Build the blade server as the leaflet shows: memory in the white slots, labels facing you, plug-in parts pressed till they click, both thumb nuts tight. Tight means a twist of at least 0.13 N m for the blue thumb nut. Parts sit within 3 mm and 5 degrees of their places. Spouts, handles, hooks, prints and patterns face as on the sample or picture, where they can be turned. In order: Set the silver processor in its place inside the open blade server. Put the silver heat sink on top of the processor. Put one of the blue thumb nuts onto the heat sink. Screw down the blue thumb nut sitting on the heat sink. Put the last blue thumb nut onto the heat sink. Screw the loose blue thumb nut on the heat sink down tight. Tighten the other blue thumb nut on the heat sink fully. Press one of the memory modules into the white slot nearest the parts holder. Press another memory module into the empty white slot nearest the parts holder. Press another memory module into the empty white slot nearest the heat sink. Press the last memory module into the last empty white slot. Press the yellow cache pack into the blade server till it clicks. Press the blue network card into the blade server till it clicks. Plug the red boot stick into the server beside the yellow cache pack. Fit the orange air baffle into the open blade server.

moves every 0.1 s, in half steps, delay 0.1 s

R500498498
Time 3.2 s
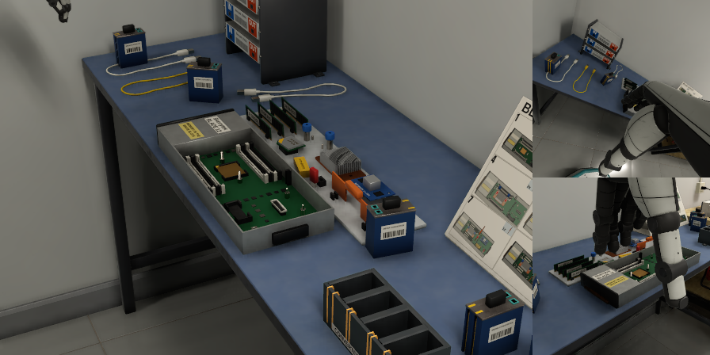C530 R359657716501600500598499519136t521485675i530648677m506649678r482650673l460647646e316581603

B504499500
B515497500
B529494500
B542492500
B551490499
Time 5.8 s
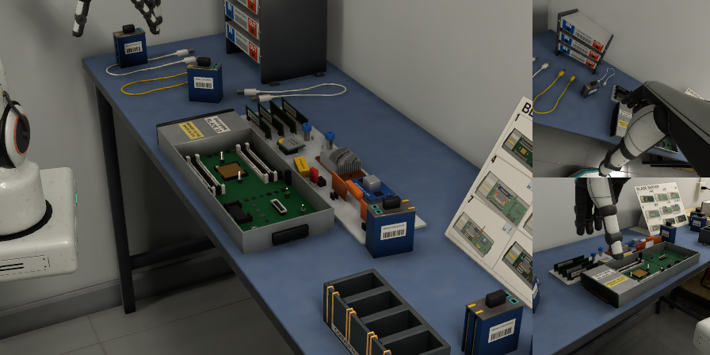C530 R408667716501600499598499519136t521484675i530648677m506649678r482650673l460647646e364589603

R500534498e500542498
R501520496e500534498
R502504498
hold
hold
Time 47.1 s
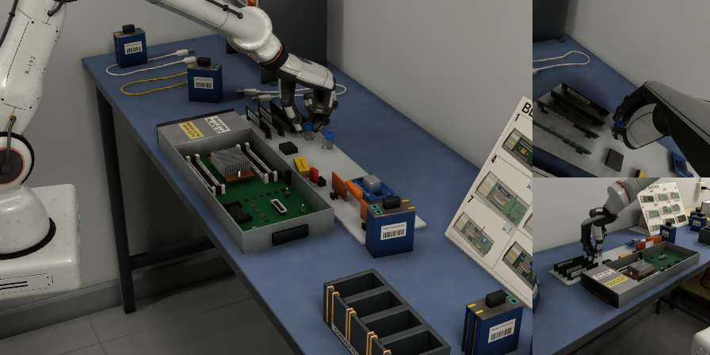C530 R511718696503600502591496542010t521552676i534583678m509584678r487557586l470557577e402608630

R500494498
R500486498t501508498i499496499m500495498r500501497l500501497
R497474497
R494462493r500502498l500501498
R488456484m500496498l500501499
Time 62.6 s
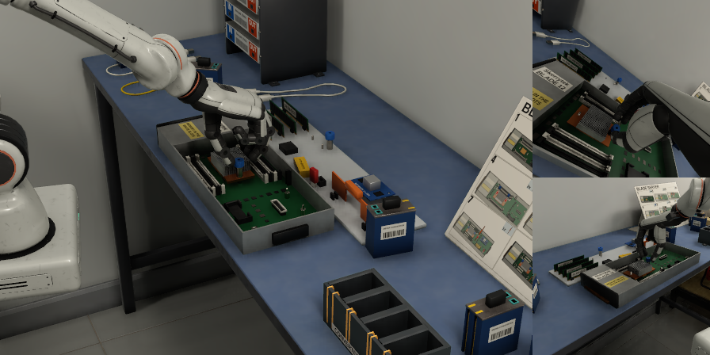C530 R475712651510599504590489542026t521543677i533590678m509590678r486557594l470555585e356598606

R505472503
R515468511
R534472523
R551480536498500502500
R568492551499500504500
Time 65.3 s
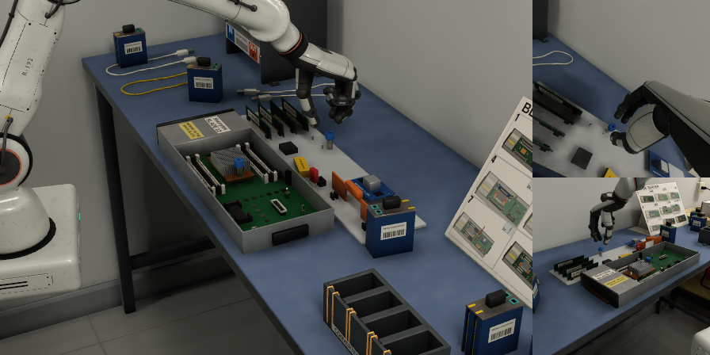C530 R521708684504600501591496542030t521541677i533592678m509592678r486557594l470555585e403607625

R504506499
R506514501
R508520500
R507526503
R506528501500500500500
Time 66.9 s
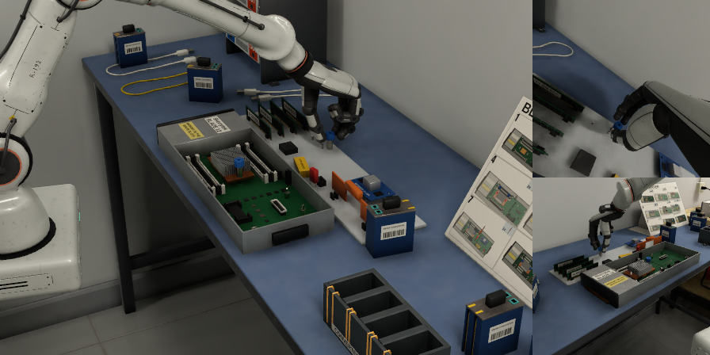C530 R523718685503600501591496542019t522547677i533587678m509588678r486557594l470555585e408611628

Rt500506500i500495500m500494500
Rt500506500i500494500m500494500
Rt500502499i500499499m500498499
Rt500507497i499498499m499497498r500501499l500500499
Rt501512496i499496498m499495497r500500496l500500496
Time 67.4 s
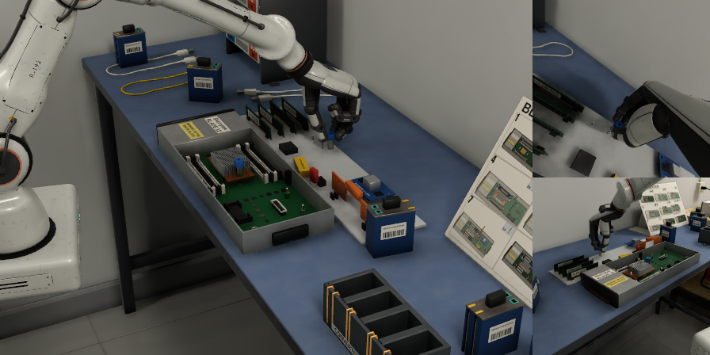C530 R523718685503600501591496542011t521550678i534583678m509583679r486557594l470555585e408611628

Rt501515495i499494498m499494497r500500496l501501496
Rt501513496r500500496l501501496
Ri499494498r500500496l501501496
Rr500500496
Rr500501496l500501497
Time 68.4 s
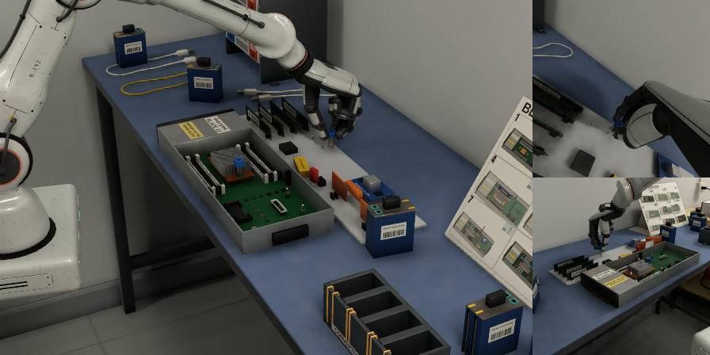C530 R523716685503600501591497542009t521553676i534583678m508582678r486558581l469558573e407610627

R480456494r500502499l500501499
R461458490
R440464486
R418474481r499502499
R403484478
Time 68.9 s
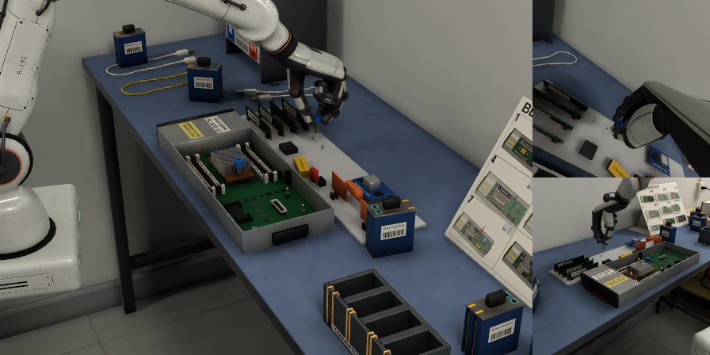C530 R511706682504600502591496542009t521553676i534583678m508582678r486560580l469559573e394603622

R395488478
R393490476
R392490474
R393490476
R393492478
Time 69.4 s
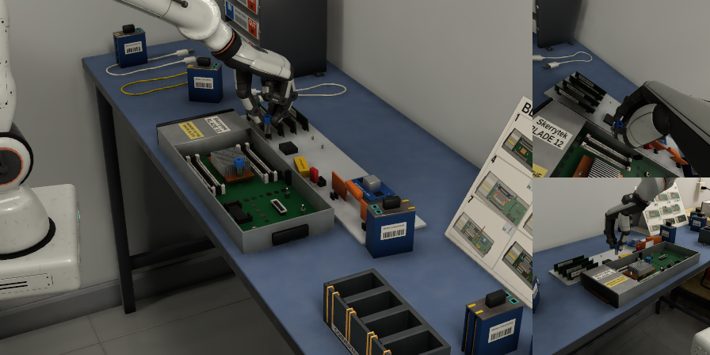C530 R483703676505600502591495542009t521553676i534583678m508582678r485561580l469559572e369598611

R406498479
R422510482
R444522487
R466530493
R483528497
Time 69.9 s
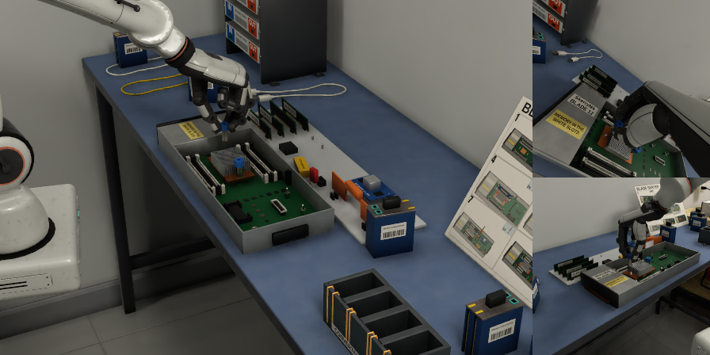C530 R465706672505600502591495542009t521552676i534583678m508582678r485561580l469559572e356598603

R496522499
R500514500498500502500
hold
hold
hold
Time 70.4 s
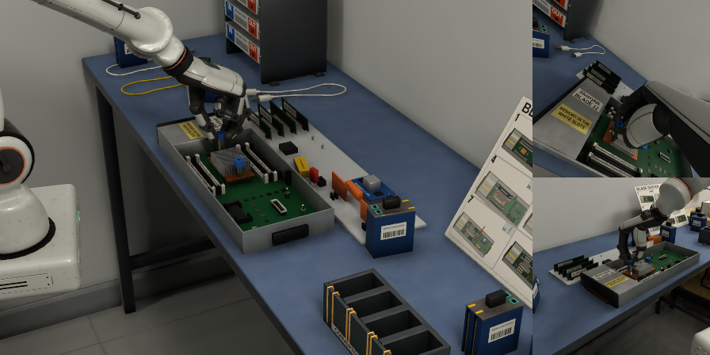C530 R464710672503600501591497542009t521553676i534583678m508582678r485561580l469559572e358598604

hold
hold
Ri498493498
hold
hold
hold
hold
R500500498
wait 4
R500500498
R500502498
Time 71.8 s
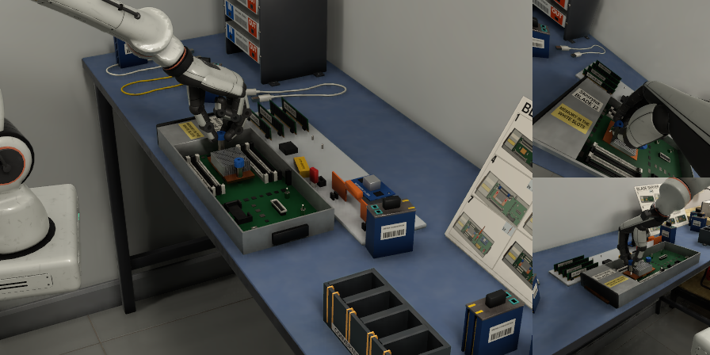C530 R464710672503600501591497542009t521552676i533583678m508582678r485561580l469559572e358598604

R500504498
R500506498
R500508498
R500508498
R498510498
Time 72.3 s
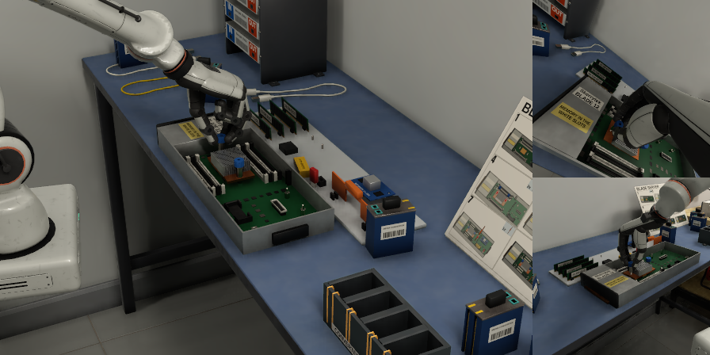C530 R464712672503600501591497542009t521552676i533583678m508582678r485561580l469559572e359598604

R498508498
R500506498
hold
hold
hold
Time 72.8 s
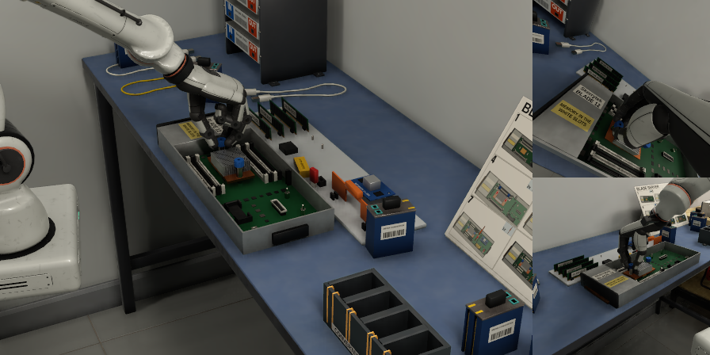C530 R464714672503600501591497542010t520551677i533582678m508582678r485561580l469559572e359598605

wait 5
Rt501506498i500497499m500497499
Rt501500500i500499500m500499500
Rt500499500i500501500m500501500
Rt500499500i500502500m500502500
Rt500498500i500503500m500503500
Rt500498500i500503500m500503500
Rt500493500i500506500m500507500r500497504l501498503
Rt501494500i500504500m501507500r501496505l501497505
Rm501503500r500498508l501497508
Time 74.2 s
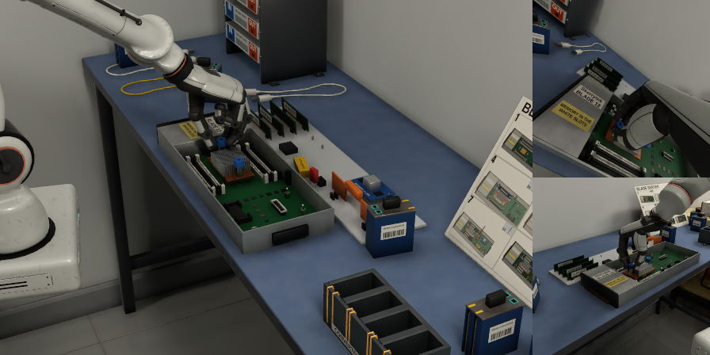C530 R464714672503600501591497542019t520547677i533587678m508587678r485560581l469559573e359598605

Rr500499505
Rr500500503l500500504
Rr500500503l501500502
Rr500500503l501500503
Rr500500503
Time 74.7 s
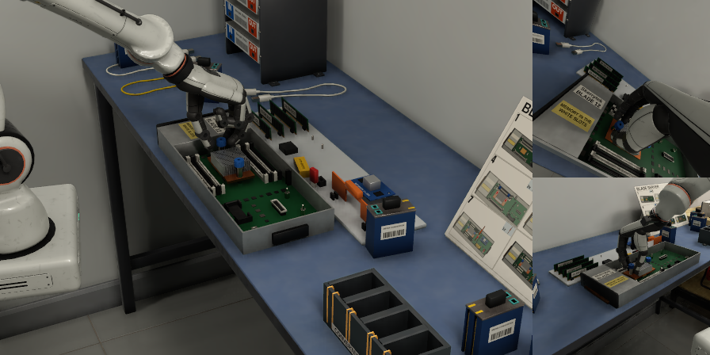C530 R464714672503600501591497542026t521543677i533590678m509590678r486557590l469556582e359598605

Rr500500503l500500502
R502494502503500495500
R508486509506500489500
R510484516506500489500r500500501
R511490522505500493500
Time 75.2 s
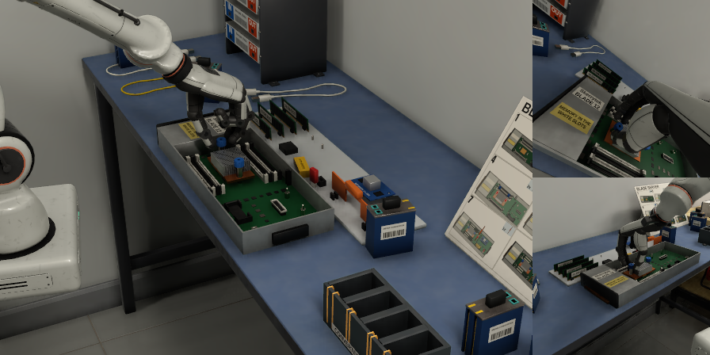C530 R465712674508600503590491542026t521543677i533590678m509590678r486557593l469556585e358598604

R515496523
R521498520t501504499
R525500513t500506499
R531500502t499507498
R528498490
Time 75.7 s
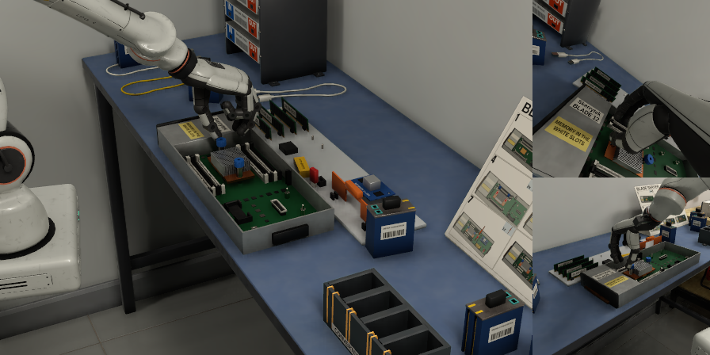C530 R470711679510599504590489542028t523541677i533590678m509590678r486557594l469556585e363597607

R524498478t497503499
R515498472t498500500
R503500469t499498501
R493498469
R482500473t500496501
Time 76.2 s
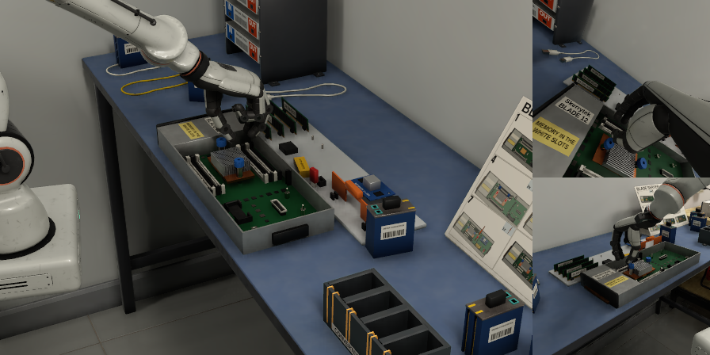C530 R474712673510599505590489542021t522547676i533590678m509590678r486557594l469556585e363597608

R476498483t500495501
R470500492t501495501
R470500504t501494501
R473502516t503494501
R483500524t504496501
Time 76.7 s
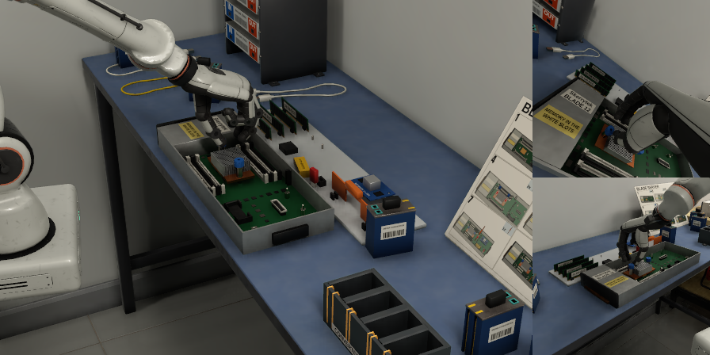C530 R468711671511599505590488542026t518543676i533590678m509590678r486557594l469556585e358598604

R492502530t506499501
R505502532
R516502525t504504500
R524500515t502505499
R528498506t501506499
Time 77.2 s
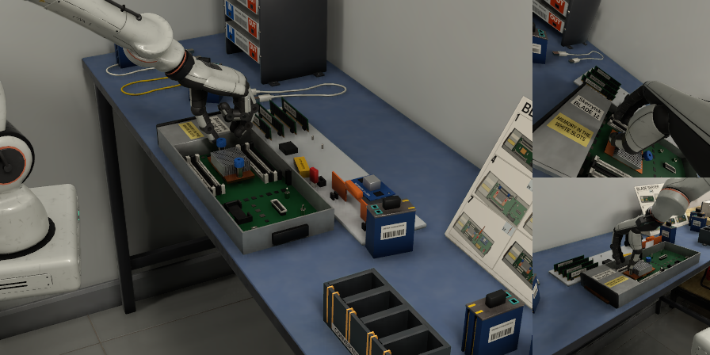C530 R468712678510599504590489542030t524539678i533590678m509590678r486557594l469556585e363597607

R529498494t499506499
R525498482t498504499
R517498474t496502499
R505498468t497500500
R494498471t498498500
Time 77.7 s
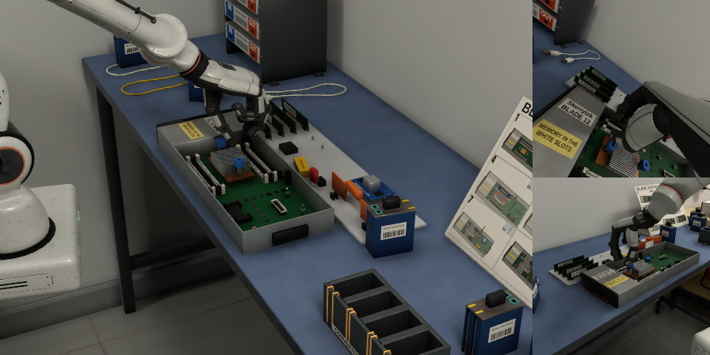C530 R475712676510599504590489542023t523545676i533590678m509590678r486557594l469556585e365597609

R484500473
R477498480t499494501
R471500490
R470500502t500494502
R470500515t502494502
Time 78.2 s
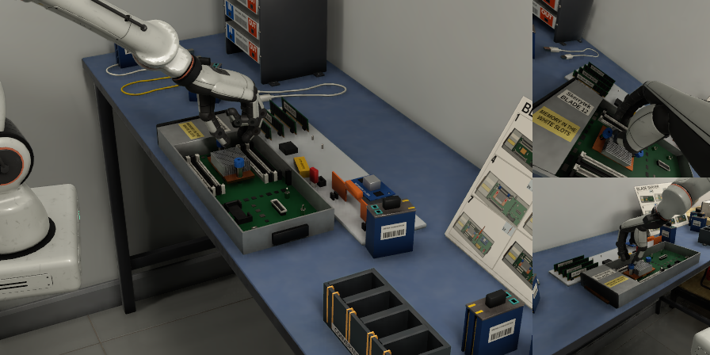C530 R471712670511599505590488542023t519546676i533590678m509590678r486557594l469556585e360598605

R481500525t504495501
R492502528
R502502530t505501500
R514502528t504503500
R523500520t503505500
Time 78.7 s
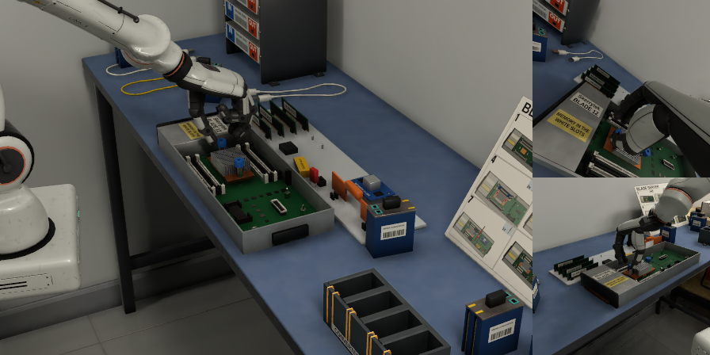C530 R467712676510599504590489542031t521537677i533590678m509590678r486557594l469556585e360598605

R528500508t501507499
R530498496t500507499
R525498484t498505499
R517498476
R510498469t497500500
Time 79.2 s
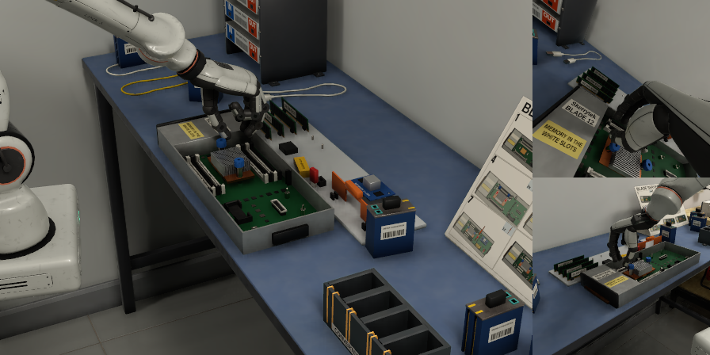C530 R473712678510599504590489542024t524545677i533590678m509590678r486557594l469556585e365597609

R500498469t498499500
R492498471t498497500
R489498476t498495500
R486498481
R489500488
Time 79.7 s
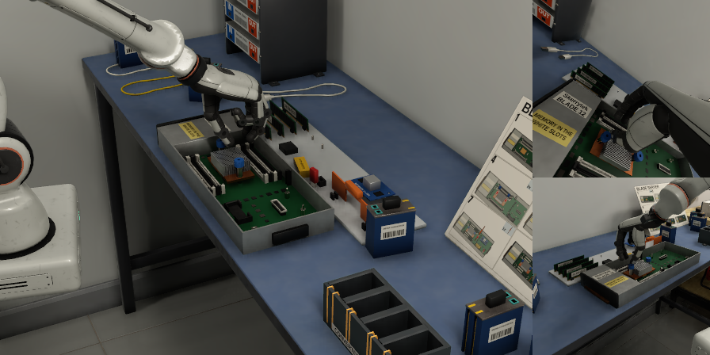C530 R473712671510599505590489542025t521544676i533590678m509590678r486557594l469556585e362597607

Rt500500501
R499500496t500501500
hold
hold
R487498497
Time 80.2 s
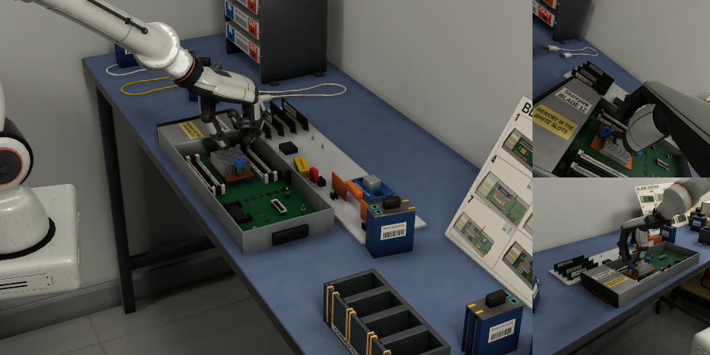C530 R472712669510599505590489542025t521543676i533590678m509590678r486557594l469556585e361598606

R477498497
R472498502
R475498509
R481500514
R489500517
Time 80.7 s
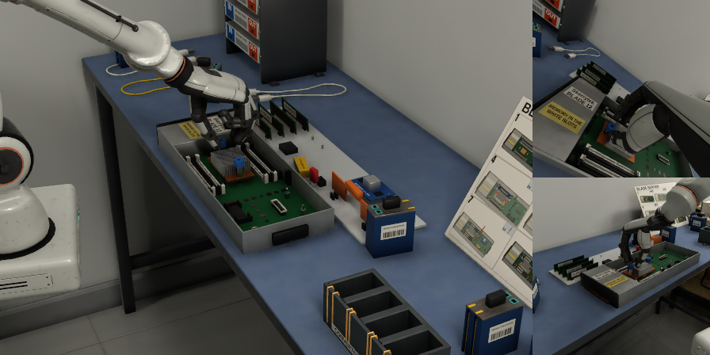C530 R467712670510599505590489542025t521543676i533590678m509590678r486557594l469556585e357598604

R494500511
R497500505
hold
hold
hold
R502500508
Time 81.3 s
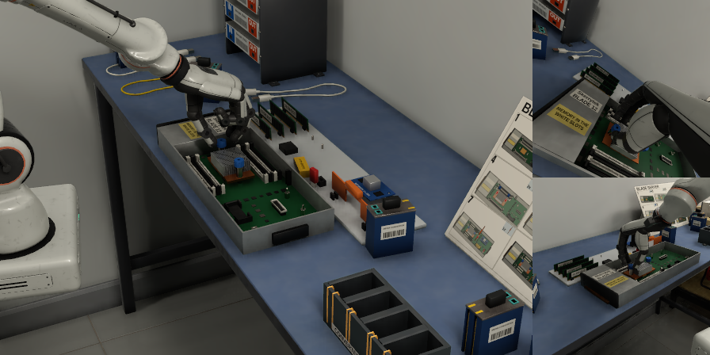C530 R465712672510599505590489542025t521543676i533590678m509590678r486557594l469556585e357598603

R501500516
R505500522t501500500
R510500520
R517500521t502503500
R524500517
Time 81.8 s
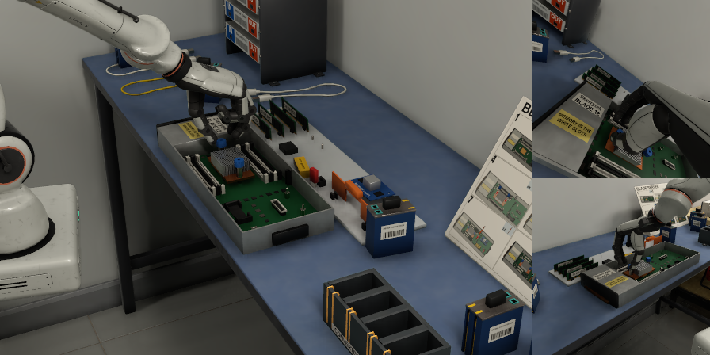C530 R466712676510599504590489542029t521540677i533590678m509590678r486557594l469556585e360598605

R530500506t500506500
R532498495
R525498484
R519498475t496502499
R512498471500500498500t498499499
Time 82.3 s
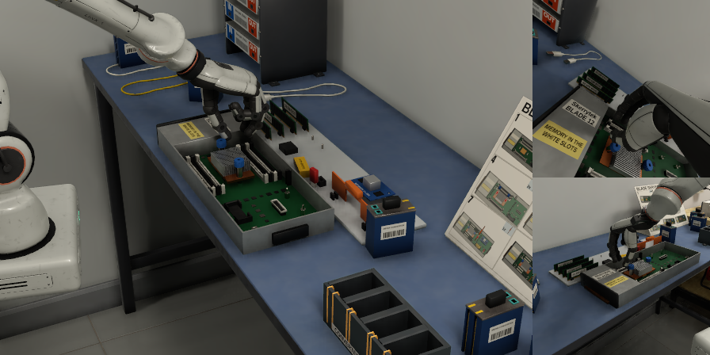C530 R473712678510599504590489542024t523545677i533590678m509590678r486557594l469556585e366597609

R506498472t499498500
R500498473
R495498477
R483498477
R469498480
